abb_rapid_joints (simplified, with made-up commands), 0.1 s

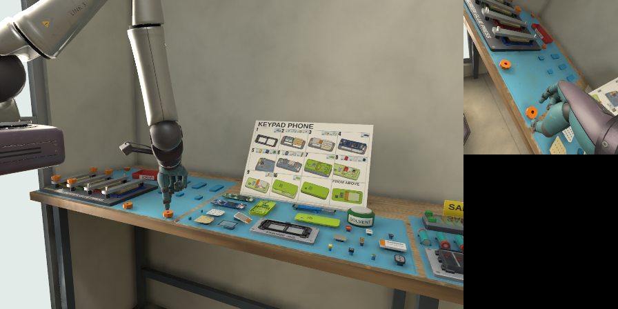R joints 54 52 10 119 -93 -28 16, 390 -165 848, 0 0 -100, 86 51 0, 24, tips 14 20 124, 16 74 125, 6 43 74, -10 41 66, -22 39 60. Torso joints 766. Base. Camera -267 -685 1130, 89 43 -17, 44 -90 2
MoveAbsJ [54.0,52.1,10.1,118.6,-92.5,-28.3,16.3], v10, fine, tool0;
g_MoveTo 23.5;
Set_thumb [14.4,19.8,124.1];
Set_index [15.6,73.5,125.0];
Set_middle [6.2,43.2,74.0];
Set_ring [-9.8,40.6,65.6];
Set_little [-21.6,38.9,59.9];
Set_torso [766.2];
Set_base [0.0,0.0,0.0];

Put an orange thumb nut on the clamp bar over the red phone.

MoveAbsJ [54.3,57.0,10.3,116.6,-89.0,-27.8,10.6], v200, fine, tool0;
Set_thumb [14.6,19.3,124.0];
Set_index [15.4,74.0,125.0];
Set_middle [6.2,43.2,74.2];
Set_ring [-9.8,40.6,65.2];
Set_little [-21.4,38.8,59.9];
Set_base [-0.1,-0.1,0.0];
